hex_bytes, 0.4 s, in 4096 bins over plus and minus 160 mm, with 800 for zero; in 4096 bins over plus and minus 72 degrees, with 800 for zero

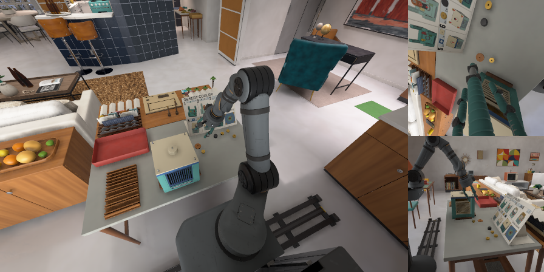R -6 641 633, -32 89 31, 94 35 -5, 70. Base. Camera 874, 0 74 67, 100 0 0

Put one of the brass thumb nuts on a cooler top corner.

6C698BBDF6EE6C45C39FC800800800
